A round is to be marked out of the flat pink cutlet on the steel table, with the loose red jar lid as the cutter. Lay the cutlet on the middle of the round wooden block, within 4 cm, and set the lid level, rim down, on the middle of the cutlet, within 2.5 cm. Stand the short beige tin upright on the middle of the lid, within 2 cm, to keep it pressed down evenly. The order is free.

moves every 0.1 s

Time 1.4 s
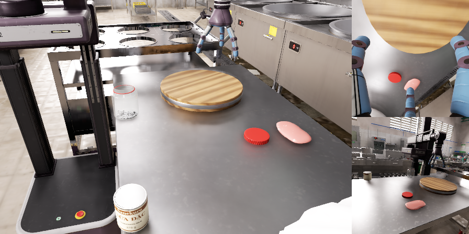C531 R541572506500600500597500523142t500418647i571541647m429541647e515510504

hold
R505500495t500505500i496498500m504498500
R514500486
R527500474i496498500m504498500
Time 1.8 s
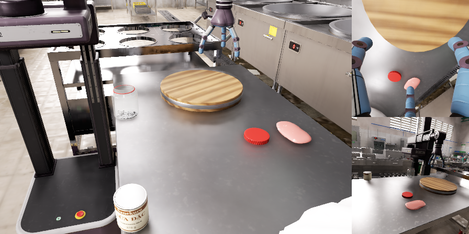C531 R543572503500600500597500523139t500423647i567539647m433539647e517510503

R538500463500499500500t500503500i497498500m503498500
R546500457t500501500i499500500m501500500
R548500454t500507502i490494503m509494503
R549500453t500501500i499499500m501499500
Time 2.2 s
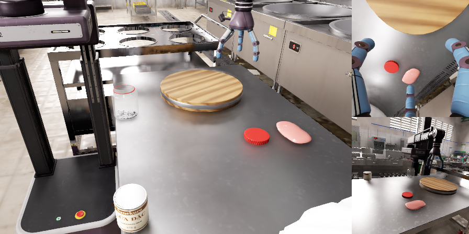C531 R559572489500600500597500524128t500427648i562536648m438536648e532510491

R549500453500499500500t500503501i495497501m505497501
R549500453t500510501i487493501m513493501
R549500453t500501500i499500500m501500500
R548500453t500496498i506503498m494503498
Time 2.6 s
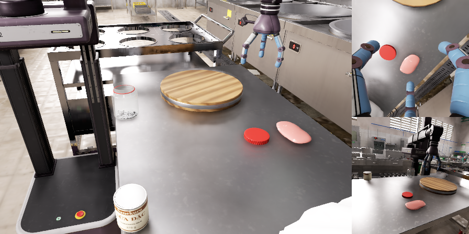C531 R576572473500600501597500525115t500432648i556532649m444532649e549510477

R548500453t500493498
R548500453499499500500i506503498
R549500453
R546500456
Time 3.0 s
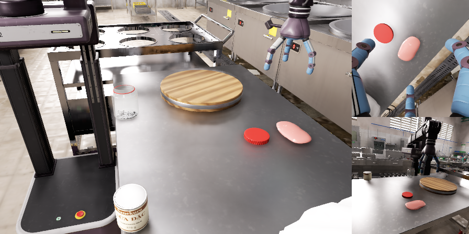C531 R593572457499600500597501525131t500426647i563536647m436536647e567510463

R542500460500499499500
R534500467
R525500475
R515500486
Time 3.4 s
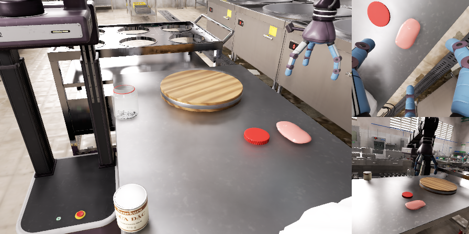C531 R605572446500600500597500526131t500426647i564537647m436536647e580510452

R507500493
hold
hold
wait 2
R500503500e500504500
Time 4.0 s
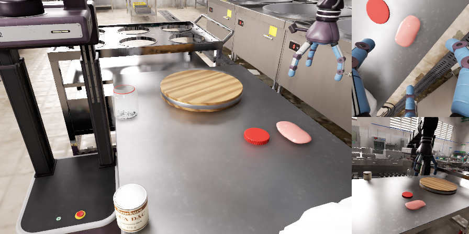C531 R606572445500600500597500526131t500426647i564537647m436536647e581510450

R500509500e501509500
R500517500e501517500
R500524500e500523500
R500531500e500527500
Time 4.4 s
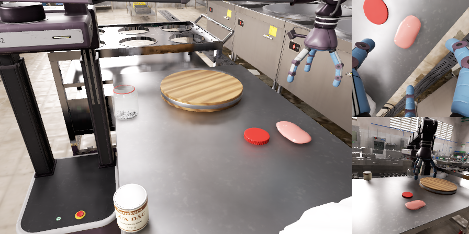C531 R606578445500600500597500526131t500426647i564537647m436536647e581515450

R500534500e500528500
R500535500e500528500
R500534500e500528500
R499535500e500528500
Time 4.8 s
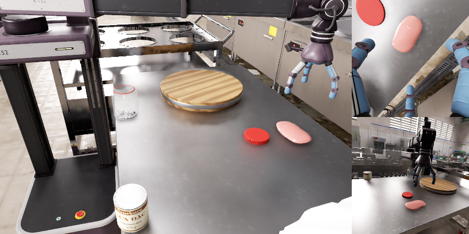C531 R606588445500600500597500526131t500426647i564537647m436536647e581525450

R499534500e500528500
R500535500e500528500
R500535500e501528500
R500535500e501528500
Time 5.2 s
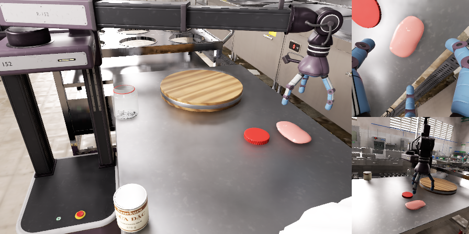C531 R606598445500600500597500526131t500426647i564537647m436536647e581535450

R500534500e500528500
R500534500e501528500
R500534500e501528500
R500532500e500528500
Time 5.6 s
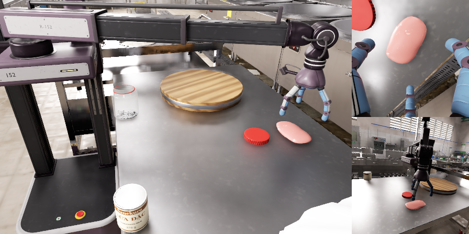C531 R606608445500600500597500526131t500426647i564537647m436536647e581545450

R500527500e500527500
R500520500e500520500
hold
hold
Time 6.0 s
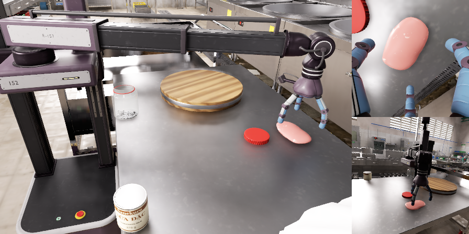C531 R606614445500600500597500526131t500426647i564537647m436536647e581552450

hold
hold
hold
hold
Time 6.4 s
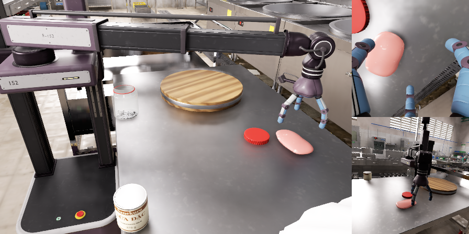C531 R606614445500600500597500526131t500426647i564537647m436536647e581552450

R496500488
R492500477500501500500
R489500467
R489500468
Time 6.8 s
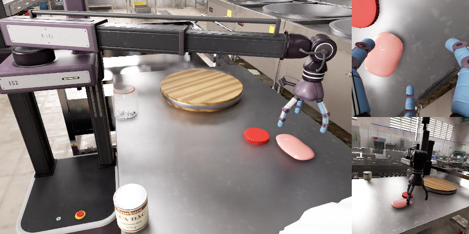C531 R604614438500600500597500525131t500426647i564537647m436536647e580552445

R493500478
R496500488
hold
hold
hold
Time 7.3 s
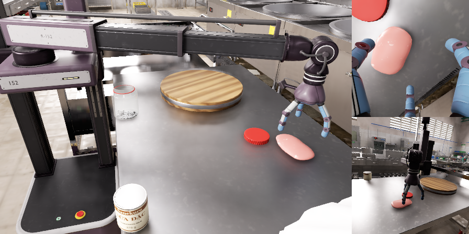C531 R602614433500600500597500525131t500426647i564537647m436536647e578552439

R493500481
R487500465500499500500
R487500465
hold
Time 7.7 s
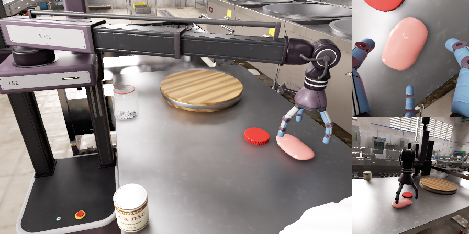C531 R599614424500600500597500526131t500426647i564537647m436536647e575552432

R498500495
hold
hold
R500500500
hold
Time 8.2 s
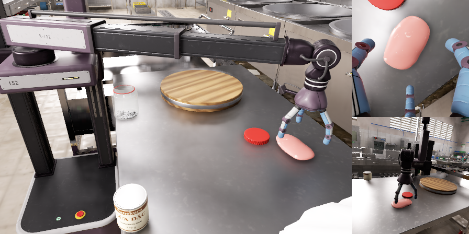C531 R599614423500600500596500526131t500426647i564537647m436536647e575552430

R500505500e501505501
R500513500e501513500
R500523500e501521500
R500529500e500526500
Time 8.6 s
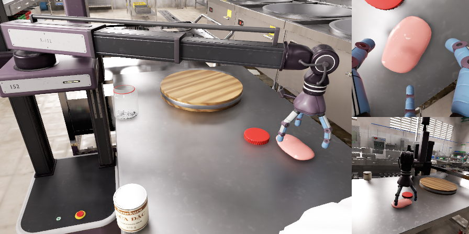C531 R599619423500600500597500526131t500426647i564537647m436536647e575556431

R500531500e500528500
R500528500e500528500
R500521500e500522500
hold
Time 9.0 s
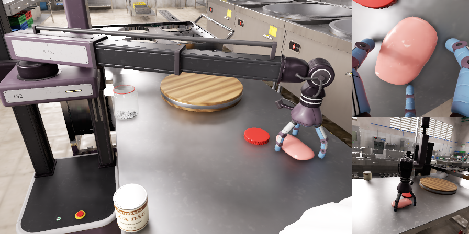C531 R599628423500600500597500526131t500426647i564537647m436536647e575566431

hold
hold
R500500500
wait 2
Rt500506500i496498500m504498500
Rt500507500
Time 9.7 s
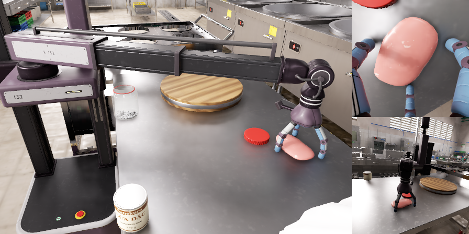C531 R599628423500600500597500526129t500427647i563536647m437536647e575566431

Ri496498500m504498500
Ri496498500m504498500
Ri496497500m504498500
Rt500501500i496497500m504498500
Rt500502500i496497500m504498500
Rt500503500i495498500m504498500
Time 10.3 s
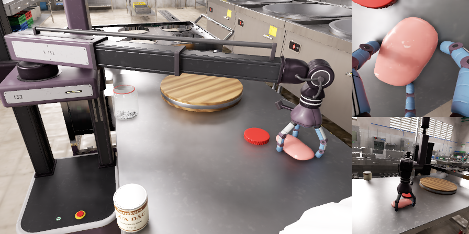C531 R599628423500600500597500526113t500434647i556532647m444532647e575566431

Rt500503500i495498500m504497500
Rt500503500i495497500m505497500
Rt500503500i495497500m505497500
Rt500504500i495497500m505497500
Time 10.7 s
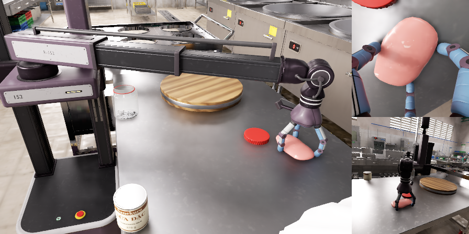C531 R599628423500600500597500526104t500438646i551529646m449529646e575566431

Rt500499500i495497500m505497500
Ri495497500m505497500
Ri495497500m505497500
Ri495497500m505497500
Ri495497501m505497501
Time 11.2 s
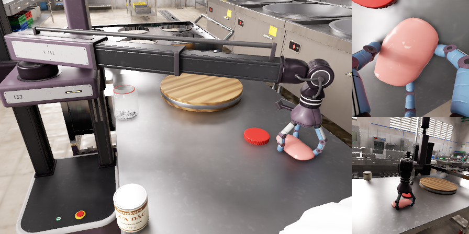C531 R599628423501600500597499526097t500436647i546526646m454526646e575566431

Ri495497501m505497501
Rm505497500
Ri499500500
hold
Rt500510500i494497500m505497500
Rt500516500i487492499m511493499
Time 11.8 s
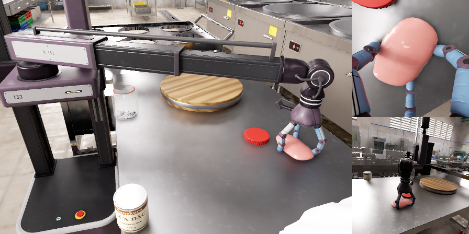C531 R599628423501600500596499526094t500437646i545526646m457525646e575566430

Rt500520499i480489497m518489497
Ri481488497m518489497
hold
Ri486488498m512490498
hold
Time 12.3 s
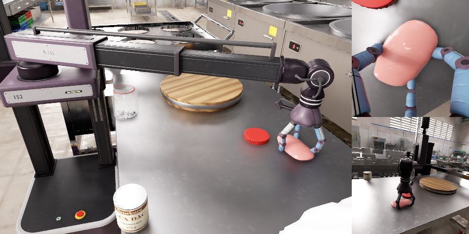C531 R599628423501600500596499526084t500442646i540526646m462524646e575566430

hold
R500499500
R500494500i486487498m511489498e501493501
R500485500e501485500
R499474500e501478500
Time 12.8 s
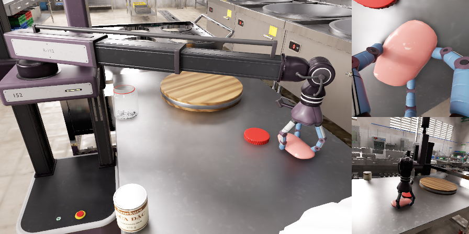C531 R599625423500600500597500526084t500442646i539525647m462524646e575565431

R499467500i488487497e501473500
R500465500e501472500
R500467500e501472500
R500472500e501473500
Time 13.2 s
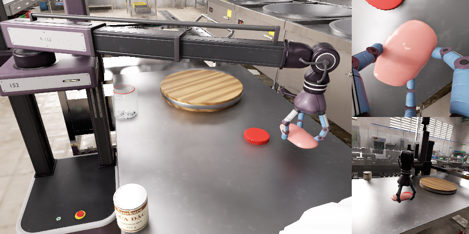C531 R599615423500600500597500526084t500441646i540525647m462523646e575555431

hold
Rt500516500i488486497
hold
R500500500
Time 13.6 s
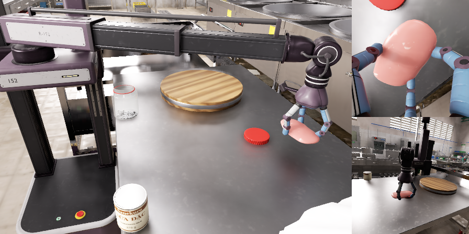C531 R599612423500600500597500526084t500441646i540524647m463523646e575550431

hold
hold
R493499511i488487497m509489498
R486500523
R476499540
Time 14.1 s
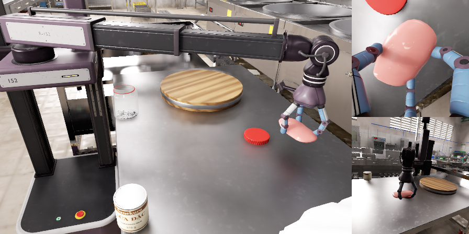C531 R597612426500600500596500526084t500441646i540524647m463523646e573550433

R470500551
R466499558
R464500560
R464499560
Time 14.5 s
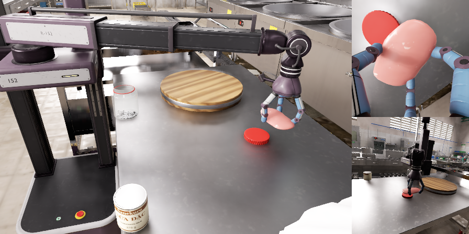C531 R586612445500600500596500526084t500441646i540524647m462523646e561550450

R464500560
R465500560
R465500560i489486497m509490498
R465500559
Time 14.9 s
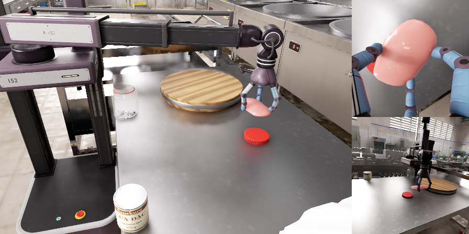C531 R573612465500600500597500526084t500441646i540524647m462523646e548550469

R464500560
R464500560
R464500560
R465500559500499501500
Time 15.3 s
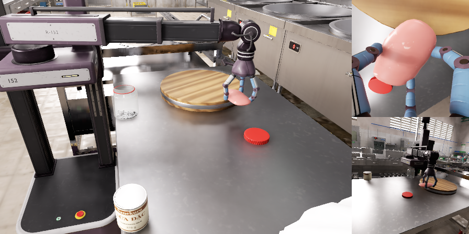C531 R561612486500600500597500526084t500440646i540523647m463523646e535550487

R465500560
R465500560i490487497m508489498
R464500560
R464500559
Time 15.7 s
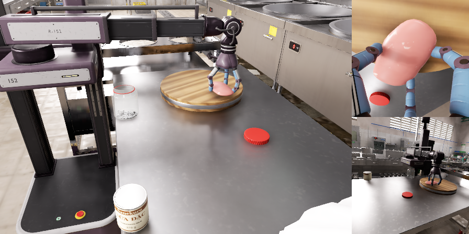C531 R548612507500600499596500527084t500440646i540523646m462522646e523550505

R465500559
R468500554
R471500548
R478500537
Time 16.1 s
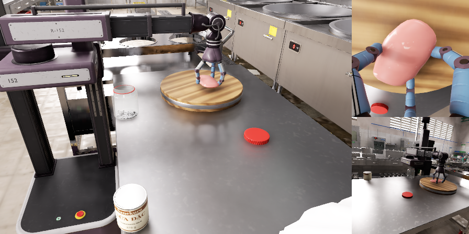C531 R536612526500600499596500527084t500440646i540523646m462522646e512550521

R484500526
R491500515
hold
Ri491486497m507490498
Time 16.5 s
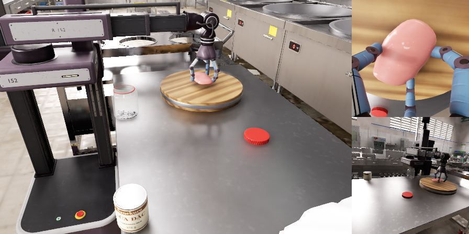C531 R532612532500600500596500527084t500440646i540523646m462522646e508550527

hold
hold
R500502500
R500507500e500508499
R500514500e499514499
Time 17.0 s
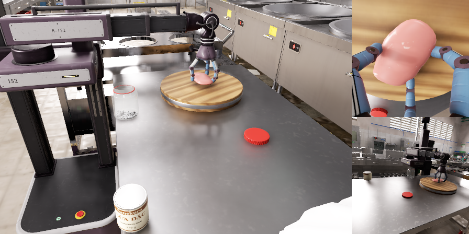C531 R532612533500600500596500527084t500440646i540523646m462522646e508551527

R500516500e499516499
Re499512499
hold
hold
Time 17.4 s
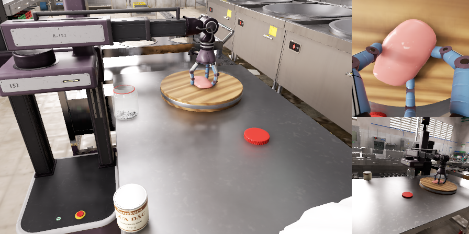C531 R532617533500600500596500527084t500440646i540523646m462522646e508555527

R500500500500500500500m506489499
hold
hold
R500501499t500514500i492491499m506493499
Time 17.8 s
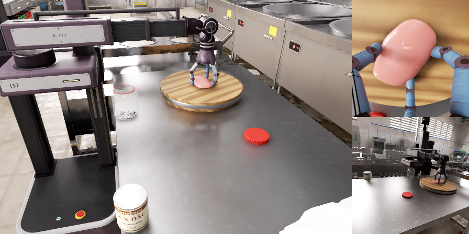C531 R532617533500600500596500527084t500440646i540523646m462522646e507555527

Rt500505501i497496500m502497500
Rt500499500i501500500m499500500
Rt500499500i501500500m498500500
Rt500499500i502501500m497501500
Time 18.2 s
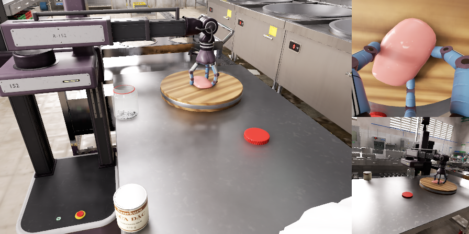C531 R532617532501600500596499527088t500436646i541524646m462523646e507555527

Rt500499500i503501501
Rt500498500i506503501m493503501
Rt500492500i516509501m481510501
Rt500488500i524514500m472515500
Rt500485500i530517498m465519497
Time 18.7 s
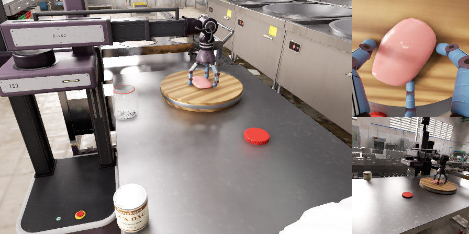C531 R532616532501600500596499527118t500425646i556532647m447531647e507555527

Ri530518494m466519493
Rt500496500i513508497m480511494
Ri499499501m501500501
Rt500499500i492495503m510494504
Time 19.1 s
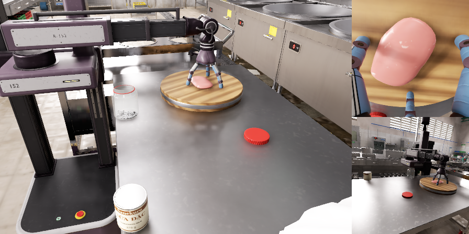C531 R532617532500600500596500527142t500418646i573542644m424544643e508555527

Rt500501500i493496503m511494505
Ri496498502
Rt500502500i498499501
Rt500503500
hold
Rt500504502i493496502m507496502
